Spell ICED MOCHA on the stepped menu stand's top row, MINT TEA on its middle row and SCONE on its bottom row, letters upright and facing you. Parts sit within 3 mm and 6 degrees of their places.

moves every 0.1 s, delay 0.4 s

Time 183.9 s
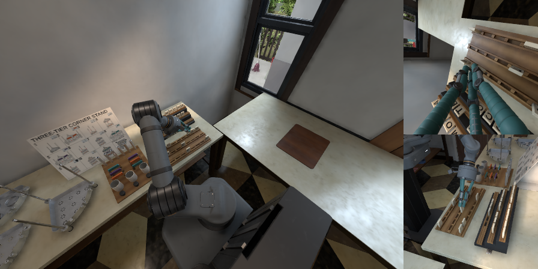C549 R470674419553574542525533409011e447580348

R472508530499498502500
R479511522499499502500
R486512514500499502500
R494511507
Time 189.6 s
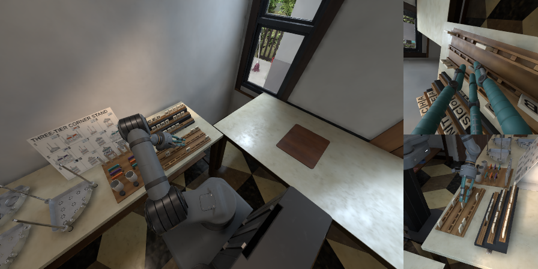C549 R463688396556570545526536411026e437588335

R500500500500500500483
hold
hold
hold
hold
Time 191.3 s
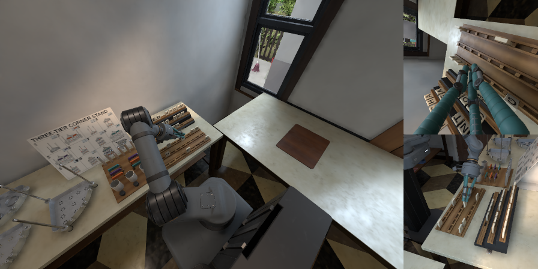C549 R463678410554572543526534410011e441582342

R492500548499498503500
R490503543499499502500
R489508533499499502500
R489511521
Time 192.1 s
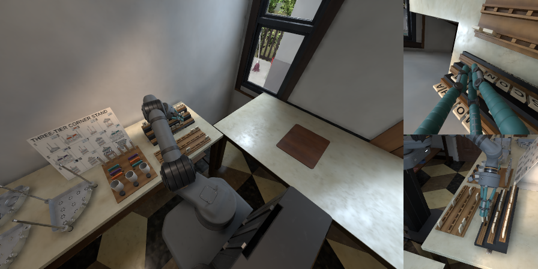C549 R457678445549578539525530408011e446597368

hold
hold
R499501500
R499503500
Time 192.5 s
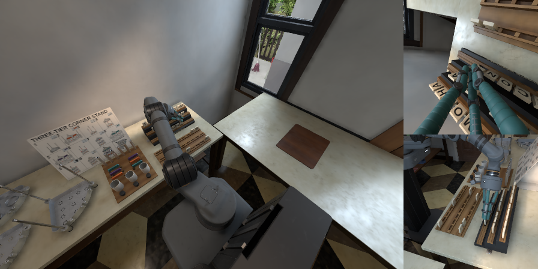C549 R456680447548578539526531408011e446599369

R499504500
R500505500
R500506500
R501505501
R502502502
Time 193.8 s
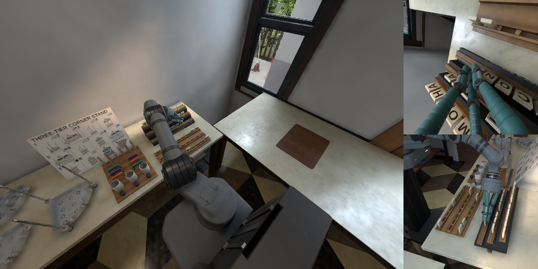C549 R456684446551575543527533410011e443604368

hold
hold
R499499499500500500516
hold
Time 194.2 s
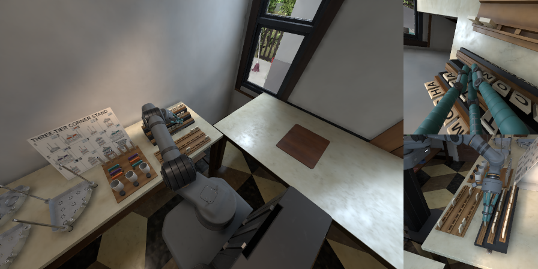C549 R455685446554572545528535411011e442606367

hold
hold
hold
hold
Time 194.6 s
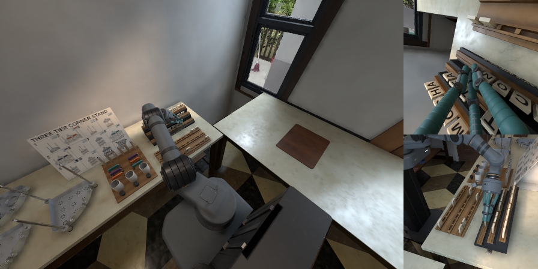C549 R455685446553572545529535411014e441606367

R501498501
R501491501
R502480499e501485494
R505469493e502472489
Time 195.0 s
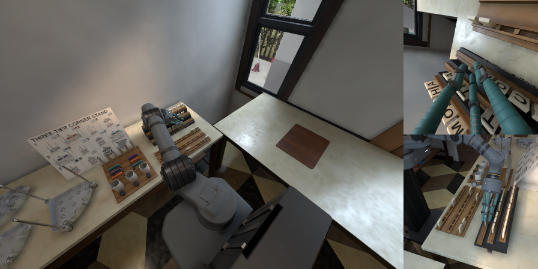C549 R455685446553572545528535411027e441606367

R507467490e503469488
R505481494
hold
hold
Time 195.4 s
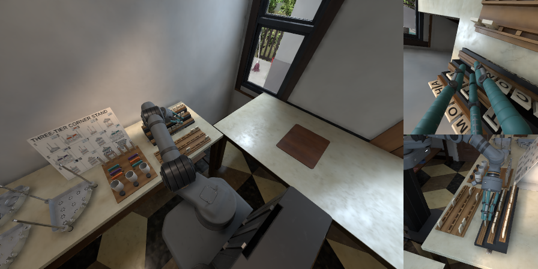C549 R456679445553572545529535411027e442599365

hold
R506490494499502505540
R513483489497504511540
R517482487497504512540
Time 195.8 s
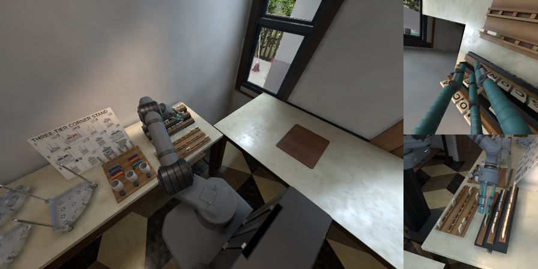C549 R457672443553572545529535411027e443594363

R516486488498504511540
R514489489498504510540
R514489489497504509540
R516490489497504509540
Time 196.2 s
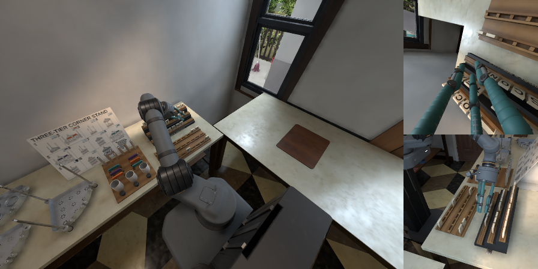C549 R461668440547578542522535409038e448584361

R518491489497504510540
R517491489497503510540
R517491488497503510540
R521490485497505512533
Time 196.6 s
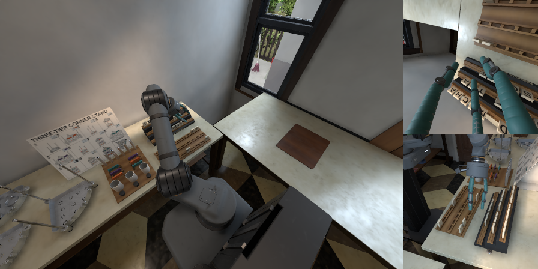C549 R467663435537585537512535407073e457573358

R525490482496506514500
R522492484497504513500
R516495488498503509500
R508498493498502505500
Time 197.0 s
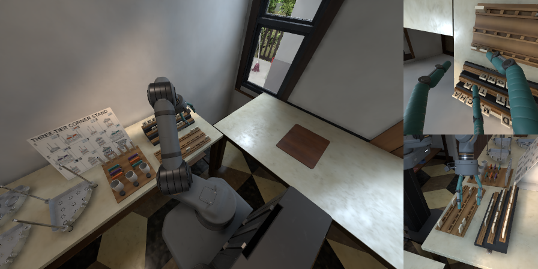C549 R475659430525591532502533406109e467564354

hold
R500501500
hold
hold
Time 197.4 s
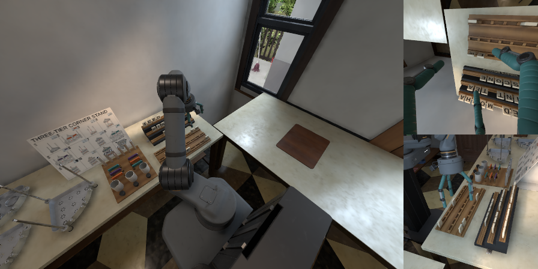C549 R483656424512595528491529405128e475558352

hold
hold
hold
hold
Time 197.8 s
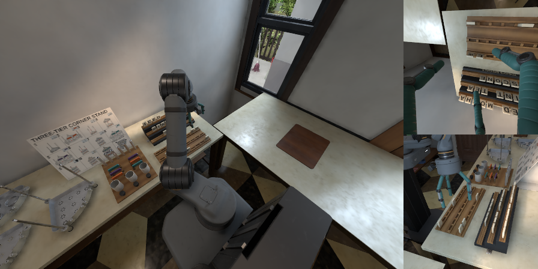C549 R483656424511596527491528405128e476558352

hold
hold
hold
hold
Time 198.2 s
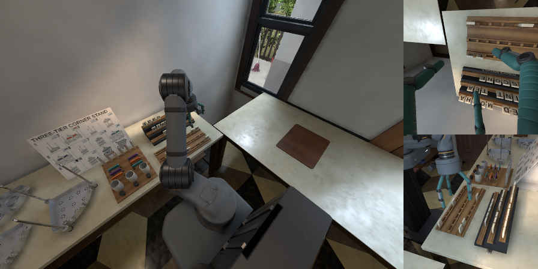C549 R483656424511596527491528405128e476558352

hold
hold
hold
hold
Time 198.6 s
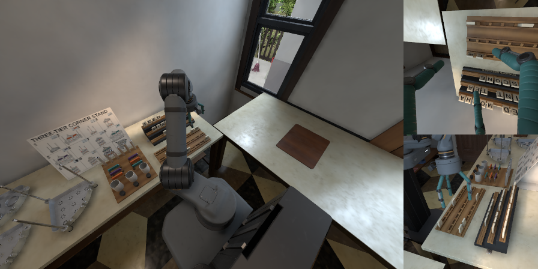C549 R483656424511596527491528405128e476558352

done
